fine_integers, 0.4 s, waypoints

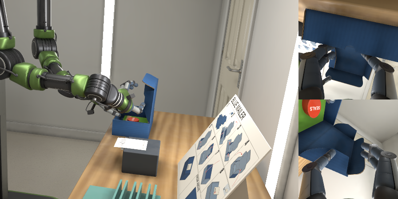R 581 -66 163, 33 94 -3, -56 22 80, 63, tips 0 -40 146, 12 40 147, -12 39 147. L 510 1 74, 93 -16 -34, 12 98 -14, 63, tips 0 41 146, 12 -40 147, -12 -39 147. Base. Camera 722 -1307 503, -7 96 -27, 99 10 9
58126,-6576,16313,-2888,18580,16115,6272,0,-4040,14566,1151,3956,14670,-1152,3929,14674,50977,112,7354,213,19218,-2142,6332,0,4073,14600,1151,-4017,14690,-1151,-3921,14671,0,0,0

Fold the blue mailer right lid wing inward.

60911,-4661,16295,-2837,18578,15949,6178,0,-4029,14616,1151,3974,14571,-1151,3902,14672,50865,165,6821,249,19338,-2049,6308,0,4089,14539,1152,-3918,14680,-1152,-3905,14651,-30,2,1
